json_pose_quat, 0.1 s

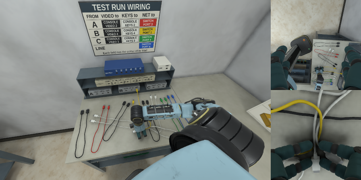R 314 -242 -6, -3 -10 -99, -94 35 -1, 9, tips 19 -13 109, 19 12 109, -19 14 108, -19 -14 109. L 499 278 574, 0 0 -100, 91 -43 0, 112, tips 19 66 131, 19 -66 131, -19 -66 131, -19 66 131. Base. Head -38 45. Camera 116 -50 648, 56 -44 -71, -62 -79 0
{"right": {"position": [0.314, -0.242, -0.006], "rotation": [0.040, 0.569, -0.821, 0.032], "gripper": 0.009, "thumb": [0.019, -0.013, 0.109], "index": [0.019, 0.012, 0.109], "middle": [-0.019, 0.014, 0.108], "ring": [-0.019, -0.014, 0.109]}, "left": {"position": [0.499, 0.278, 0.574], "rotation": [0.001, 0.844, 0.536, -0.001], "gripper": 0.112, "thumb": [0.019, 0.066, 0.131], "index": [0.019, -0.066, 0.131], "middle": [-0.019, -0.066, 0.131], "ring": [-0.019, 0.066, 0.131]}, "base": [0.000, 0.000, 0.000], "head": [-0.664, 0.785]}

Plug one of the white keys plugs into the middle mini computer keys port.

{"right": {"position": [0.313, -0.243, -0.005], "rotation": [0.043, 0.569, -0.821, 0.032], "gripper": 0.013, "thumb": [0.019, -0.014, 0.110], "index": [0.019, 0.016, 0.111], "middle": [-0.019, 0.012, 0.110], "ring": [-0.019, -0.012, 0.111]}, "left": {"position": [0.500, 0.277, 0.574]}}
